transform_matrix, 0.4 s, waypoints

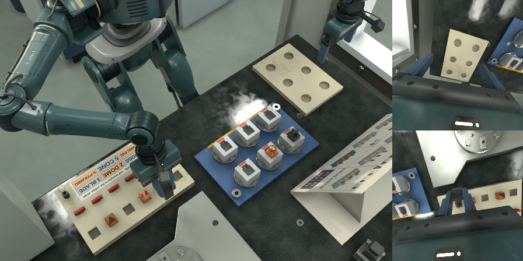R 519 -336 143, 28 -5 -96, -13 -99 1, 24. L 562 302 184, 0 1 -100, -8 -100 -1, 110. Base. Camera 887 -568 1085, -39 36 -85, 71 71 -2
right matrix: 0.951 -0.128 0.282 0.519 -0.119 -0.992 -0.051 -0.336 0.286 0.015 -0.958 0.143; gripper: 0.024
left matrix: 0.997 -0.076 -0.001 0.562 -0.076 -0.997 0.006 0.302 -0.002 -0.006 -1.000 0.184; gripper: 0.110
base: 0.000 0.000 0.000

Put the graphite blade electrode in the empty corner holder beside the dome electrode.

right matrix: 0.950 -0.128 0.286 0.581 -0.120 -0.992 -0.046 -0.194 0.289 0.010 -0.957 0.144; gripper: 0.001
left matrix: 0.997 -0.077 -0.003 0.562 -0.077 -0.997 0.005 0.302 -0.003 -0.005 -1.000 0.184
